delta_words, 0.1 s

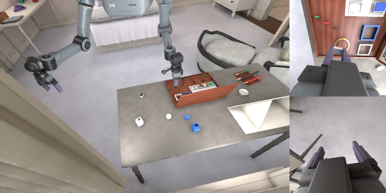R -683 622 649, 0 100 0, -97 0 23, 94. L 167 717 738, 6 100 1, 5 1 -100, 29. Base. Camera 789, -7 75 65, 100 9 0

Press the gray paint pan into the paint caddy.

R right 1 L right 52 up 2 near 4 tipaway 1 ccw 4 close 10 B500500500
